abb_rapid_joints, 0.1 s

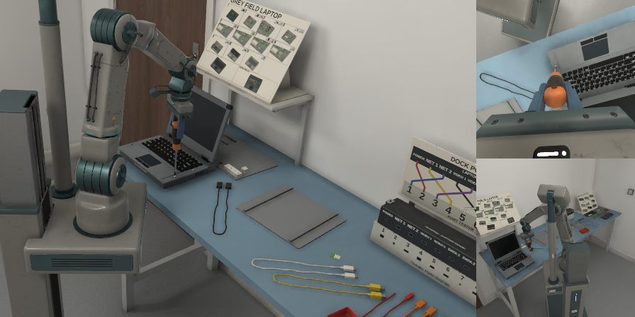R joints -74 9 -18 119 5 55 31, 265 329 206, -4 -2 -100, -38 92 0, 31. Torso joints 490. Base. Camera 261 -1289 1013, 11 87 -48, 99 -9 8
MoveAbsJ [-73.6,8.9,-17.8,118.7,5.0,55.1,30.5], vmax, fine, tool0;
g_MoveTo 31.3;
Set_torso [490.3];
Set_base [0.0,0.0,0.0];

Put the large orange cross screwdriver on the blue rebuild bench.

MoveAbsJ [-72.2,7.3,-19.0,118.7,4.5,56.7,30.8], vmax, fine, tool0;
g_MoveTo 21.7;
Set_base [0.0,0.1,0.0];
